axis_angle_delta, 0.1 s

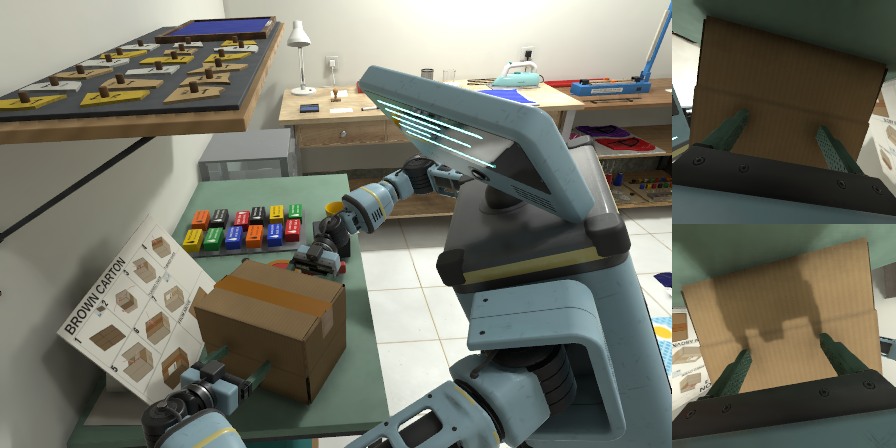R 540 -42 117, 8 97 -24, -100 8 -1, 95. L 561 195 117, -8 -97 -24, 100 -8 0, 95. Base. Camera 150 704 802, 31 -80 -51, -94 -34 -4

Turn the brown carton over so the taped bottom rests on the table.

right position: 0.0 1.4 0.0; rotation: 0.03 -0.54 -0.84 0.1
left position: -0.1 -1.6 -0.1; rotation: 0.38 0.04 0.92 0.1
base: 0.0 0.0 0.0
